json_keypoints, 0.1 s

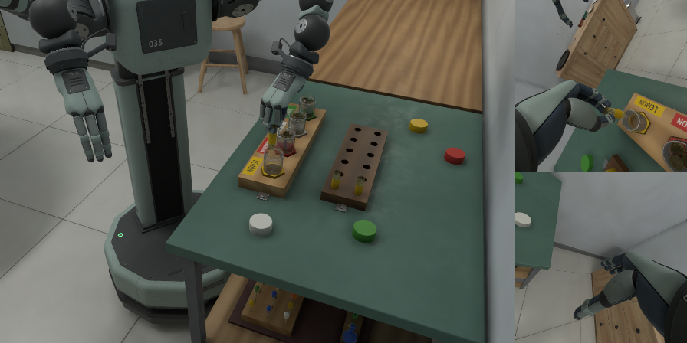R 492 -264 231, 0 0 -100, 100 0 0, 81, tips 13 -10 103, 18 89 104, 3 90 105, -11 90 102. L 489 89 155, -1 1 -100, -38 93 1, 11, tips 13 -26 104, 20 -49 105, 5 -49 105, -9 -35 52. Base. Camera 1187 -352 667, -68 40 -61, 48 87 3
{"right": {"points": [492.4, -264.4, 351.3, 441.9, -264.3, 231.4, 542.5, -264.3, 231.2], "thumb": [12.5, -10.3, 103.3], "index": [17.8, 89.0, 104.3], "middle": [3.3, 89.6, 105.3], "ring": [-10.6, 89.9, 102.2]}, "left": {"points": [489.2, 88.4, 274.9, 482.7, 103.3, 155.0, 494.3, 74.9, 154.8], "thumb": [12.5, -25.6, 104.4], "index": [20.2, -49.1, 105.3], "middle": [5.0, -48.8, 105.2], "ring": [-8.7, -34.6, 51.5]}, "base": [0.0, 0.0, 0.000]}

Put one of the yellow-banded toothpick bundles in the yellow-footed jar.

{"right": {"points": [492.5, -264.4, 351.3, 441.9, -264.2, 231.4, 542.5, -264.2, 231.2]}, "left": {"points": [488.1, 81.8, 264.2, 484.5, 96.9, 144.8, 492.1, 78.4, 143.9], "thumb": [12.7, -29.9, 103.4], "index": [19.6, -45.7, 104.4], "middle": [5.0, -46.8, 104.3], "ring": [-8.7, -34.7, 51.5]}, "base": [-0.1, 0.2, 0.000]}
